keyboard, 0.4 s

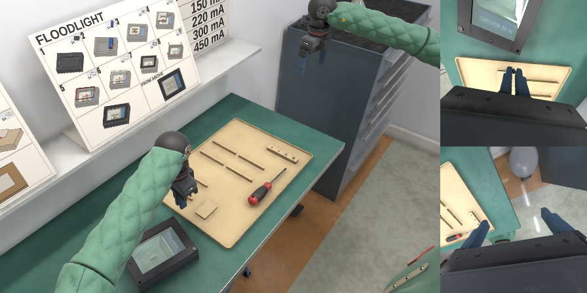R 315 627 1098, 0 100 0, 75 0 67, 110. L -124 770 605, 0 100 0, -68 0 74, 8. Camera 863, -1 68 74, 100 2 0

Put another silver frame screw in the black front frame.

L> a23 f5 s20 q10 x1
